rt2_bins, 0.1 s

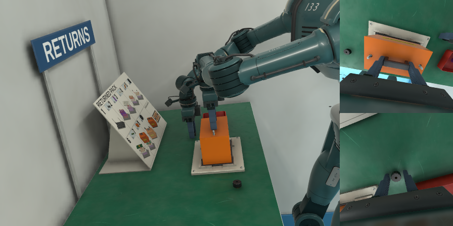R 510 -281 16, 0 0 -100, -8 -100 0, 37. L 413 -92 131, 0 0 -100, -1 -100 0, 64. Base. Camera 366 1053 593, 16 -93 -34, -98 -11 -15

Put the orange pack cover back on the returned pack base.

0 128 128 128 128 128 128 216 128 128 128 128 128 128 83 128 128 128
